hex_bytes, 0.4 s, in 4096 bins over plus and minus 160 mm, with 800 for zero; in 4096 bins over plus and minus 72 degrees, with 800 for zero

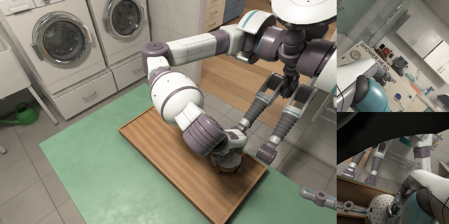R 179 625 385, 4 100 1, 91 -4 40, 17, tips 23 32 132, 26 85 135, 9 55 80. L 251 425 101, -94 19 27, 28 7 96, 119, tips 21 13 152, 30 -130 154, 6 -130 154. Camera 701, -3 71 70, 100 5 0

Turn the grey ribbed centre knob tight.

80B8037FA80381B5F0DAB800800800800800800800800800800800801800800800000800800800800800800800800800
